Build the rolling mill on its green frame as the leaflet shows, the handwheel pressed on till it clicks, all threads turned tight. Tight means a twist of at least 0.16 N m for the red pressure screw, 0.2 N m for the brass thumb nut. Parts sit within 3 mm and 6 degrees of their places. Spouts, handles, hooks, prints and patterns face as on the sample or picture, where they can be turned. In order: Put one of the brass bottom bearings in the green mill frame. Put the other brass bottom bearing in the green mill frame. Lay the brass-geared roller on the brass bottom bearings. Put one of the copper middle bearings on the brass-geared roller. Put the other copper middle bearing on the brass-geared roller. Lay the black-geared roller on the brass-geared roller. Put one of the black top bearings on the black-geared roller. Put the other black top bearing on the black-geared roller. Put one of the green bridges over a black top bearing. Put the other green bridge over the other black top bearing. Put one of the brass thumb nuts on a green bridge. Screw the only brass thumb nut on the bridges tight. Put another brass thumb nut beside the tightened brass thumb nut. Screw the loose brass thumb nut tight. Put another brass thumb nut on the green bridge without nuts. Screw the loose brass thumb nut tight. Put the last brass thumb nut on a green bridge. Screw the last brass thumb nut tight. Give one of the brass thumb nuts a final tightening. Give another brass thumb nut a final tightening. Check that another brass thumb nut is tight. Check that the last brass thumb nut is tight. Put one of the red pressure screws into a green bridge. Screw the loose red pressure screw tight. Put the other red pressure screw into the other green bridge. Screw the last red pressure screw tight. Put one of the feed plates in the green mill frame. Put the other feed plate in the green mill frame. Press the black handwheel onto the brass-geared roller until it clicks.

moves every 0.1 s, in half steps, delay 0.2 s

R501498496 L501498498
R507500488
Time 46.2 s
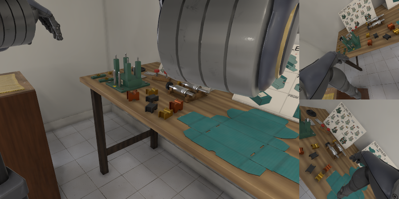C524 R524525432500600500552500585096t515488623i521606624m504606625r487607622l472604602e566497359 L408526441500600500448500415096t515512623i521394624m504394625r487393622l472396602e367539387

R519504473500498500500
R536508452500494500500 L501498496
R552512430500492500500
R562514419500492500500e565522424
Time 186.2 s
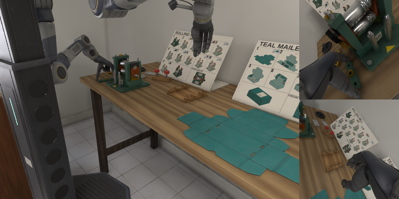C524 R545540460500600500527500596044t515517624i522576626m504576626r487576621l473578609e510482363 L435597548500600500411499454096t515511623i524396625m507395625r490460565l478461559e396566467

hold
Lt500496501i500504500m499505500
Li500504500
Lt500494501i500503500m500505500
Lt500494500i500495498m500505500
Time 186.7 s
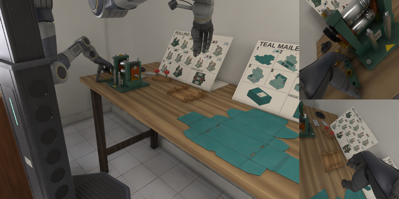C524 R545540460500600500527500596044t515517624i522576626m504576626r487576621l473578609e510482363 L436598548500600500411500454093t515508624i523401626m506398625r490460565l478461559e397566466

Lt500499500m500505500
Lm500505500
Lt500494501i500498499m500502500
Lt500485502i500501500m500504500r500500498l501499498
Lt500478502i500504501m500507500r500500497
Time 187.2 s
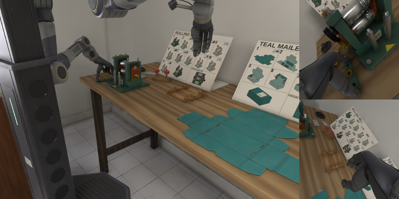C524 R545540460500600500527500596044t515517624i522576626m504576626r487576621l473578609e510482363 L436598548500600500411500454091t515508624i523401626m506403625r490460565l478461559e397566466

Li500505501m500509500l501499497
L498490501t501480502m500510500r500500497
L498472501r500500497l500500498
L496444501l500500498e481510527
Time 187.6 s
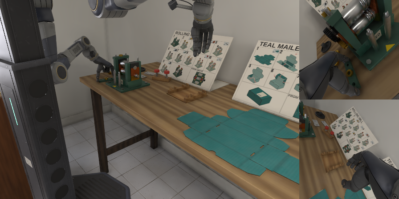C524 R545540460500600500527500596044t515517624i522576626m504576626r487576621l473578609e510483363 L436597548500600500411500454087t515505624i523402627m506403625r491460562l479460556e396566467

L496414501501500498500r500500497l500500498
L496402501
L497406497r499499497l500499498e376510622
L495408497498500501500e383488639
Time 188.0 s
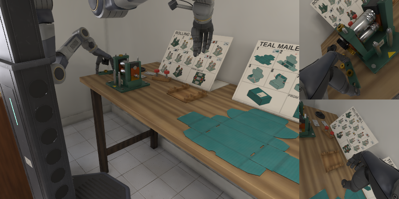C524 R545540460500600500527500596044t515517624i522576626m504576626r487576621l473578609e510482363 L436581548500600501411501454087t515505624i523402627m506403625r491460559l479460554e385569478

L501400498e413468649
L509396495t500480502r500499499l500499498e441450653
L523400485500498500500e475442647
L538410474500494500500e515442633
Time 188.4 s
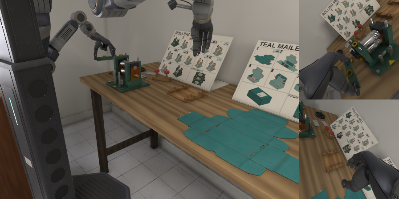C524 R545540460500600500527500596044t515517624i522576626m504576626r487576621l473578609e510482363 L436563548500600500411500454087t515505624i523402627m506403625r490459557l478459552e368566502

L559432460499490498500r500498499e548448607
L575456451499488498500e570456581
L582480445500488500500e584466557
L585498441500488500500e590474538
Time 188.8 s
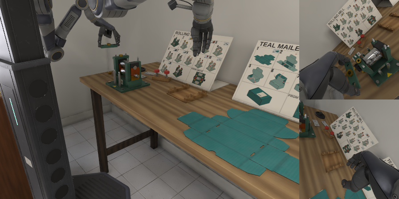C524 R545540460500600500527500596044t515517624i522576626m504576626r487576621l473578609e510482363 L448545539500600500414500449087t515505624i523402627m506403625r490457556l478458551e375551535

L587506441499488498500e592478521
L584514444499488498500e590482507
L578524446500488500500e578492496
L565534453500490500500e558500485
